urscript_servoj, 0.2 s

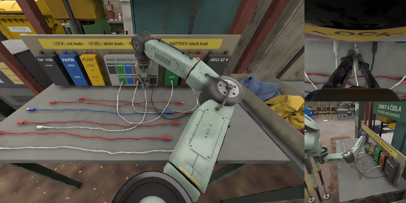R joints 44 107 -74 92 99 -97 50, 780 45 66, 21 0 -98, 2 -100 0, 12. Torso joints 521. Base. Head 0 42. Camera 240 0 407, 74 0 -67, 0 -100 0
servoj([0.7669, 1.8668, -1.2865, 1.6119, 1.7226, -1.6989, 0.8778])
rq_move(230)
set_torso([0.521])
set_base([0.000, 0.000, 0.0000])
set_head([0.0015, 0.7322])

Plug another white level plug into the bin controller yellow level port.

servoj([0.7584, 1.8654, -1.2902, 1.5961, 1.7179, -1.6989, 0.8692])
rq_move(255)
set_base([0.000, 0.000, 0.0002])
